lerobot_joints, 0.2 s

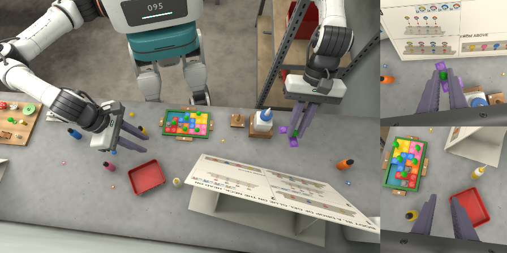R joints 99 43 -88 90 -72 75 -27, 532 -120 921, 12 42 -90, 96 -27 0, 30. L joints 109 56 -94 84 -84 75 8, 607 326 967, 43 -16 -89, -35 -94 0, 15. Torso joints 246. Base. Camera 806 25 1601, -40 1 -92, 18 98 -6
{"right_j1.pos": 99.4, "right_j2.pos": 42.6, "right_j3.pos": -88.4, "right_j4.pos": 90.2, "right_j5.pos": -71.7, "right_j6.pos": 74.5, "right_j7.pos": -26.8, "right_grip.pos": 24, "left_j1.pos": 108.8, "left_j2.pos": 56.3, "left_j3.pos": -94.3, "left_j4.pos": 83.9, "left_j5.pos": -84.4, "left_j6.pos": 75.4, "left_j7.pos": 8.1, "left_grip.pos": 12, "t1.pos": 245.6, "forward.pos": 0.0, "left.pos": 0.0, "turn_left.pos": 0.0}

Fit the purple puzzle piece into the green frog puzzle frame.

{"right_j1.pos": 99.2, "right_j2.pos": 46.8, "right_j3.pos": -89.5, "right_j4.pos": 91.3, "right_j5.pos": -73.7, "right_j6.pos": 73.5, "right_j7.pos": -23.0, "right_grip.pos": 24, "left_j1.pos": 111.0, "left_j2.pos": 52.6, "left_j3.pos": -95.5, "left_j4.pos": 89.8, "left_j5.pos": -88.7, "left_j6.pos": 76.8, "left_j7.pos": 27.0, "left_grip.pos": 0, "t1.pos": 246.4, "forward.pos": 0.1, "left.pos": -0.1, "turn_left.pos": 0.0}
